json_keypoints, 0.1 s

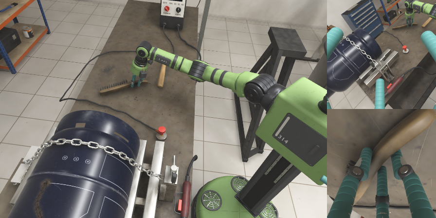R 266 -775 908, 15 -16 -97, -72 66 -22, 29. L 336 82 1383, 9 -99 -7, -99 -9 8, 102. Camera 776 39 1765, -45 -50 -74, -78 62 6
{"right": {"points": [247.5, -755.4, 1024.7, 283.5, -791.3, 913.3, 248.4, -758.8, 902.3]}, "left": {"points": [326.1, 201.5, 1391.1, 275.9, 76.7, 1387.7, 396.9, 87.8, 1377.5]}}

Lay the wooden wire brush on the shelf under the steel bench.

{"right": {"points": [241.1, -748.5, 1069.7, 276.8, -782.0, 958.2, 247.7, -756.0, 948.4]}, "left": {"points": [325.6, 202.6, 1391.2, 275.3, 77.8, 1387.8, 396.4, 88.9, 1377.7]}}
